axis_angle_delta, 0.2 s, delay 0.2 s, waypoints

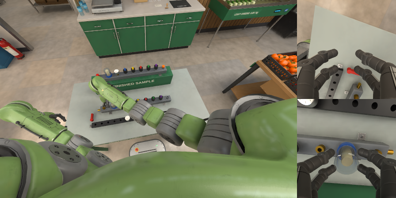R 481 213 921, 0 0 -100, -13 99 0, 43, tips 19 -29 146, 18 29 146, -18 30 147, -18 -30 146. L 354 528 971, 0 0 -100, 96 29 0, 33, tips 18 24 147, 18 -25 147, -18 -24 147, -18 24 147. Base. Head -10 62. Camera 97 -8 1632, 46 -9 -88, -18 -98 0

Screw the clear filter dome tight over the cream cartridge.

right position: 0.0 0.0 0.0; rotation: 0.00 0.01 1.00 51.0; gripper: 4.4; thumb: 0.0 0.0 0.0; index: 0.0 0.0 0.0; middle: 0.0 0.1 -0.1; ring: 0.0 -0.1 0.0
left position: 0.1 -0.1 0.1; rotation: 0.60 -0.18 -0.78 0.7; gripper: 3.3; thumb: 0.0 0.0 0.0; index: 0.0 0.0 0.0; middle: 0.0 0.1 0.0; ring: 0.0 0.0 0.0
head: -0.1 -0.1
